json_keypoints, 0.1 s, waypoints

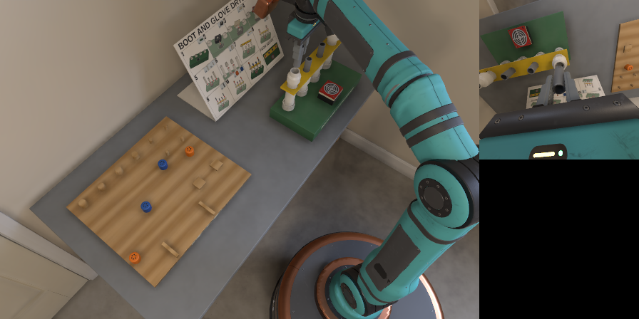R 655 -162 292, 0 0 -100, -27 96 1, 20. Base. Camera 156 432 989, 40 -30 -87, -60 -80 0
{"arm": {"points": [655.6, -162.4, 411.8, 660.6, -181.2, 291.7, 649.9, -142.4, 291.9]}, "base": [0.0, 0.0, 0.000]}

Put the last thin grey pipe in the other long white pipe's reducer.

{"arm": {"points": [655.6, -161.7, 409.8, 659.5, -176.5, 289.8, 651.1, -147.2, 289.8]}, "base": [0.0, 0.3, 0.000]}
